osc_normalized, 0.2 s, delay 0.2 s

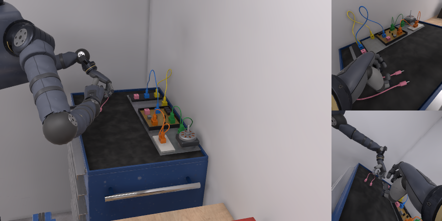R 345 -153 126, 51 47 -72, 41 60 69, 8, tips 18 30 106, 18 64 108, 6 44 74, -10 40 66, -21 39 59. L 491 -16 45, -34 -35 -87, -71 70 0, 11, tips 17 -28 106, 18 -65 108, 6 -43 74, -10 -40 66, -21 -39 60. Base. Camera -523 -1375 841, 65 61 -45, 70 -71 6

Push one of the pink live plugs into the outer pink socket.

[-0.034, -0.013, 0.000, 0.023, 0.007, 0.015, 0.82, 0.000, 0.000, 0.000, 0.000, 0.000, 0.000, 0.000, 0.000, 0.000, 0.000, 0.000, 0.000, 0.000, 0.000, 0.000, 0.000, 0.000, 0.000, 0.000, 0.000, 0.000, 0.77, 0.000, 0.000, 0.000, 0.000, 0.000, 0.000, 0.000, 0.000, 0.000, 0.000, 0.000, 0.000, 0.000, 0.000, 0.000, 0.000, 0.000, 0.000]
